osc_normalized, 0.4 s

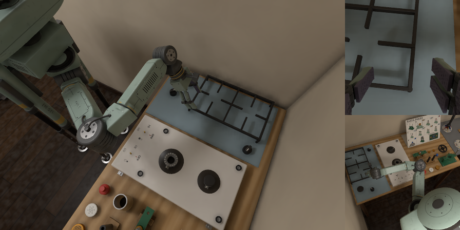R 735 149 107, 55 -1 -84, -1 -100 0, 79. Base. Camera 835 -303 835, -19 41 -89, 92 39 -2

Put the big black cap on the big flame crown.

[-0.278, 0.489, -0.008, 0.004, 0.001, 0.186, -0.31, 0.000, 0.000, 0.000]
